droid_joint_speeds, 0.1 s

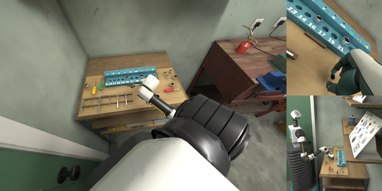R joints -10 26 118 0 -79 45, 380 -380 44, -1 0 -100, 83 -56 -1, 10, tips 15 29 124, 15 64 126, 6 43 74, -10 40 66, -21 39 60. Torso joints 447. Base. Head -43 55. Camera 43 -53 658, 42 -38 -82, -68 -74 0

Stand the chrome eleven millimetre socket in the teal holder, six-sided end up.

[0.00, 0.00, 0.00, 0.00, 0.00, 0.00, 0.96, 0.001, 0.018, 0.000, 0.010, -0.032, 0.002, 0.000, 0.000, 0.000, 0.000, 0.000, 0.000, 0.000, 0.000, 0.000, 0.000, 0.000, 0.000, 0.00, 0.00, 0.00]
